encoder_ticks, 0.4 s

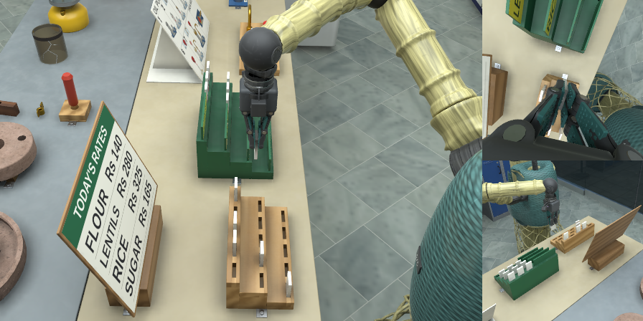R joints 131 46 72 115 -59 -90 -37, 601 -154 239, -1 1 -100, -98 -20 1, 6. Torso joints 474. Camera 459 763 1027, 14 -72 -68, -98 -21 2
3543,2576,2868,3357,1378,1019,1623,6,474

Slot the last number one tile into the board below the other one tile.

3551,2685,2842,3363,1335,970,1535,0,474
